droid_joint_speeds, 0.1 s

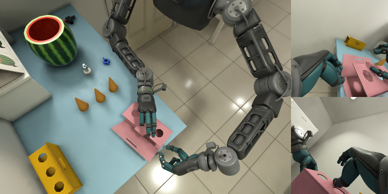R joints 52 -1 -69 80 -42 -29 84, 603 262 128, 68 57 -46, 35 30 89, 49, tips 14 15 124, 24 79 125, 6 79 125, -10 40 66. L joints 46 64 -46 76 123 -52 7, 615 353 43, -8 -82 -56, -99 3 10, 23, tips 15 -28 124, 24 -65 125, 6 -66 125, -10 -40 66. Torso joints 256. Base. Camera 718 328 745, -31 -25 -92, -63 78 1

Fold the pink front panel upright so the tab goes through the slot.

[0.00, 0.00, 0.00, 0.01, 0.00, -0.01, 0.00, 0.44, 0.000, 0.000, 0.000, 0.000, 0.000, 0.000, 0.000, 0.000, 0.000, 0.000, 0.000, 0.000, 0.54, -0.55, -0.21, -0.86, -0.25, -0.62, 0.39, 0.76, 0.000, 0.000, 0.000, 0.000, 0.000, 0.000, 0.000, 0.000, 0.000, 0.000, 0.000, 0.000, -0.001, 0.000, 0.000, 0.00]
